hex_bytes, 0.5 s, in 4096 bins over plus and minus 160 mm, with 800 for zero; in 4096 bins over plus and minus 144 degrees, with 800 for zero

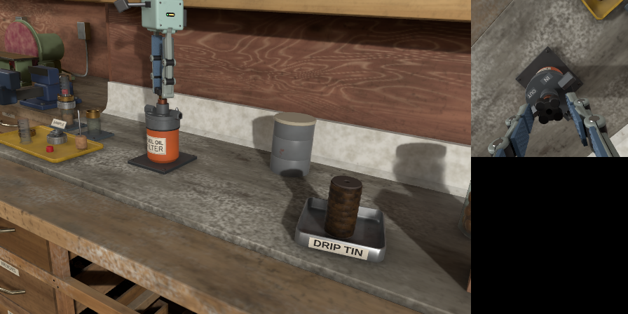R -155 159 864, 0 100 0, -51 0 86, 48. Base. Camera 342, 2 35 94, 100 -6 0

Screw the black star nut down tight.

806803803800801944FC1800800800
